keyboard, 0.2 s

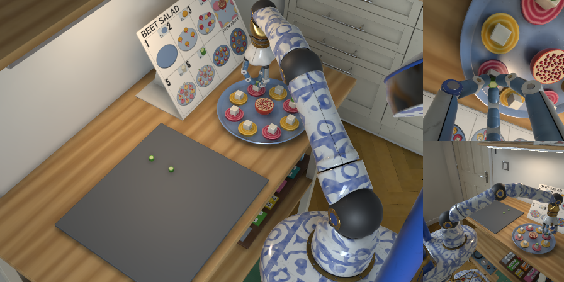R 147 1075 1207, 0 100 0, -56 0 -83, 11, tips 0 -14 146, 11 6 146, -12 7 146. Base. Camera 1127, 0 75 66, 100 0 0

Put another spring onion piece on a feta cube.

> r1 z2 thumb 0 -2 1 index 4 2 1 middle -4 2 1
